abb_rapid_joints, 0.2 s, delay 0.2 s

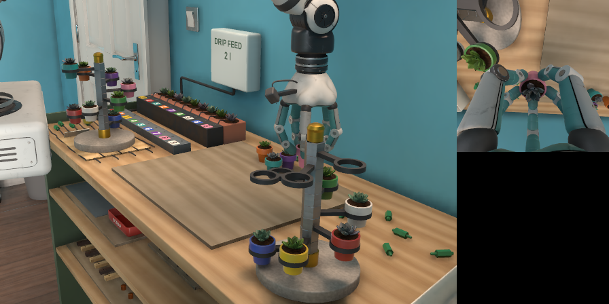R joints -1 37 94 0 48 -54, 640 8 179, 1 1 -100, 59 81 1, 39, tips 0 -27 147, 26 -8 147, 17 23 147, -17 23 146, -26 -9 146. Torso joints 804. Camera 160 -844 504, 33 89 -33, 94 -35 0
MoveAbsJ [-0.6,37.4,93.8,0.5,48.3,-53.9], vmax, fine, tool0;
g_MoveTo 39.4;
Set_thumb [0.0,-26.8,146.6];
Set_index [25.9,-8.3,146.8];
Set_middle [16.6,22.6,146.5];
Set_ring [-16.6,22.8,146.3];
Set_little [-26.2,-8.5,146.4];
Set_torso [804.2];

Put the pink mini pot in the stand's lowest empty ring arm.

MoveAbsJ [6.3,23.6,108.4,0.2,47.7,-71.3], vmax, fine, tool0;
g_MoveTo 24.8;
Set_thumb [0.0,-16.8,142.5];
Set_index [11.8,-3.4,140.7];
Set_middle [8.5,10.8,140.6];
Set_ring [-9.1,12.4,140.7];
Set_little [-13.3,-4.5,141.1];
